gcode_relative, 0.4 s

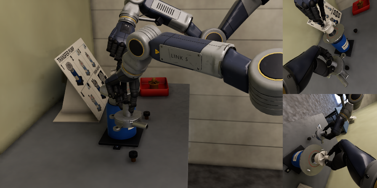R 599 -10 270, 34 3 -94, -10 100 0, 6, tips 16 30 124, 17 57 126, 7 45 63, -10 42 56, -22 42 51. L 550 145 193, 0 0 -100, -67 74 0, 19, tips 15 -28 124, 24 -62 125, 6 -62 125, -10 -43 55, -22 -42 50. Base. Camera 420 915 538, 11 -92 -37, -99 -10 -2

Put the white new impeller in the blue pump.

T1 G91 G1 X1.4 Y0.0 Z-5.2 A0.0 B0.0 C0.0 S0.0
T2 G91 G1 X0.0 Y0.0 Z0.0 A0.0 B0.0 C0.0 S4.5
